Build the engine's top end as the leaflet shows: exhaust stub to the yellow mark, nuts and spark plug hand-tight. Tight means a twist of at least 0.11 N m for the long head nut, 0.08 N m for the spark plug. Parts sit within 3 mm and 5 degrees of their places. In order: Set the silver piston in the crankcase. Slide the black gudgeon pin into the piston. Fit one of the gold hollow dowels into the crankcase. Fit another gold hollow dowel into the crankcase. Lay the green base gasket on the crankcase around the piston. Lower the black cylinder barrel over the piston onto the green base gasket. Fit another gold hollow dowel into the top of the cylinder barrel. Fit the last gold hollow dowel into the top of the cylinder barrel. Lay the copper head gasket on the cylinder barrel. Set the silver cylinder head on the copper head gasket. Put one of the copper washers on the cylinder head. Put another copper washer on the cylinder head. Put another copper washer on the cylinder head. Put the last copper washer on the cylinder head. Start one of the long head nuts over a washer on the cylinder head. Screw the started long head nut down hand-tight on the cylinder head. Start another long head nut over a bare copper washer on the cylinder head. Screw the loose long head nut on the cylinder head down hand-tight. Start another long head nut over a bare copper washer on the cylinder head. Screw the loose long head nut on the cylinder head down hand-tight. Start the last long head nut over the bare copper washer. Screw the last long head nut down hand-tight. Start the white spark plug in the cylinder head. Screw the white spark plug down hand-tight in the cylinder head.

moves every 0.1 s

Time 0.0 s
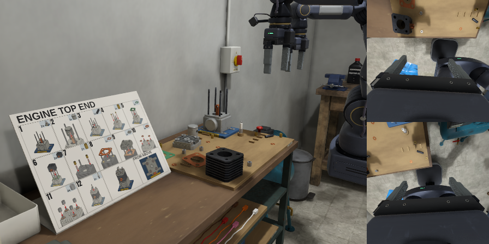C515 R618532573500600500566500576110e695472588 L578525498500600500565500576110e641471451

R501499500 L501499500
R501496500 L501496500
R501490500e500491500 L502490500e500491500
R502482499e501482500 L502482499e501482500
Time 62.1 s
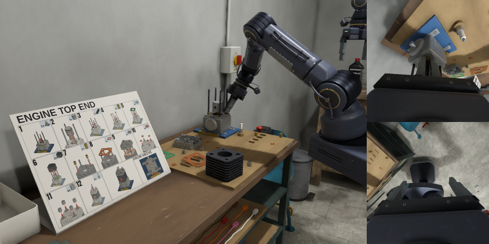C515 R684522586500600500595500530110e748460540 L552584598454588493516500401011e571491535

L501504499
hold
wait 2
L501502499500500499510
L501500499500500499508
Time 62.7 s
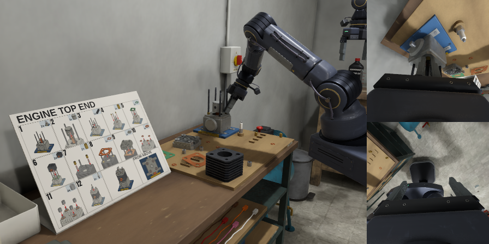C515 R684522586500600500595500530110e748460540 L552584598453588493516500401011e572492535

hold
L501500499500500500500
hold
hold
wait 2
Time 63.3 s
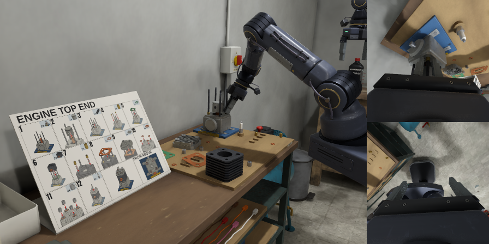C515 R684522586500600500595500530110e748460540 L552584598453588493516500401019e572492535

L500486499
L500472499
L501460500
L501456499
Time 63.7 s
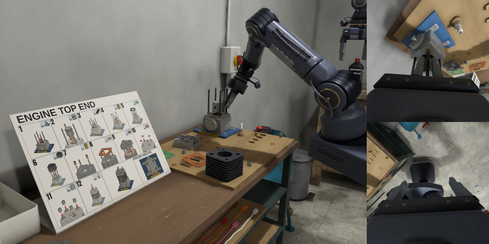C515 R684522586500600500595500530110e748460540 L552575598453588493516500401019e573487532

L500454498e506486487
L499454497500500500540e505487486
L495456493501498500540
L489460488502495499540
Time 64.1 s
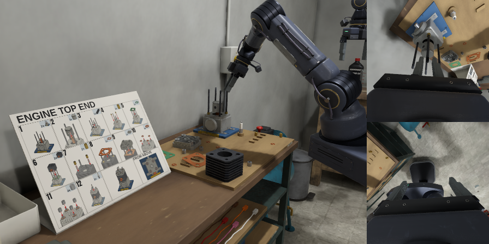C515 R684522586500600500595500530110e748460540 L551556597454588493517501401029e576481526

L481469478507487498540
L475480471511478497540
L469492464514473496540
L466502462514472495540
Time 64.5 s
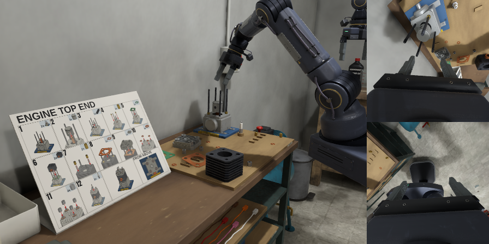C515 R684522586500600500595500530110e748460540 L541547586459591494542513410075e577475514

L466510462512473495529
L468514464511472495500
L471518467510473496500
L472520467510473496500
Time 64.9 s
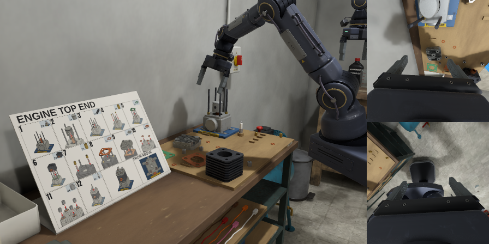C515 R684522586500600500595500530110e748460540 L528553571468594495574522437104e576474506

L472523467510473496500
L471524467509473495500e489508489
L472524468508473495500e486510491
L471525466508472495500
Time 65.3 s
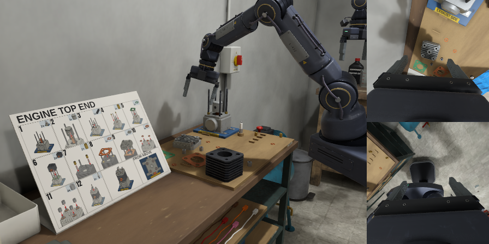C515 R684522586500600500595500530110e748460540 L516563558476597496594522473104e573476501

L471525466507472495500
L471525467506472495500
L471524468506472495500
L472524467506472495500
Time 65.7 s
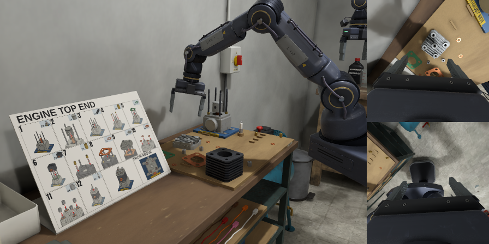C515 R684522586500600500595500530110e748460540 L503574544485599497598515515104e566482499

L472523467505472495500
L472524467504472495500
L473523469503472495500
L474523470502472495500
